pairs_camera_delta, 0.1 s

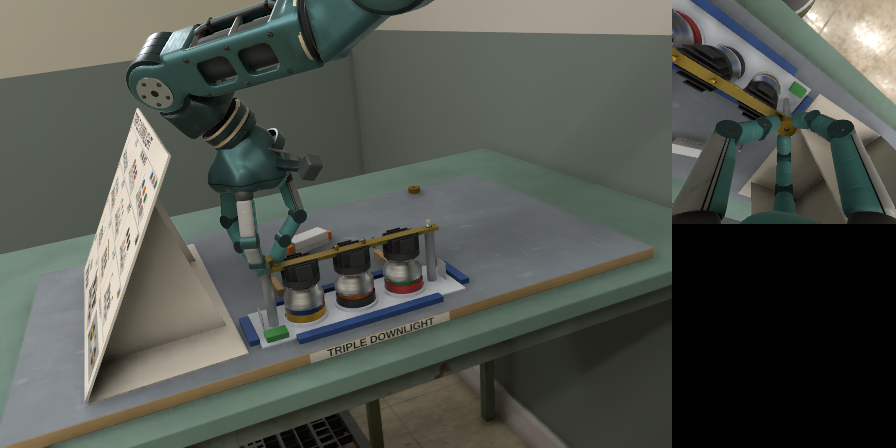R -87 39 719, 11 93 36, -90 25 -36, 17, tips 0 -14 151, 17 10 152, -15 9 152. Base. Camera 1219, -11 -93 -36

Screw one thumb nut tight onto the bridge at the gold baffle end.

position x=-1 y=+0 z=+0 grip=-15 thumb thumb_x=+0 thumb_y=+18 thumb_z=-10 index index_x=-27 index_y=-16 index_z=-18 middle middle_x=+26 middle_y=-15 middle_z=-19 | base forward=+0 left=+0 turn_left=+0.0
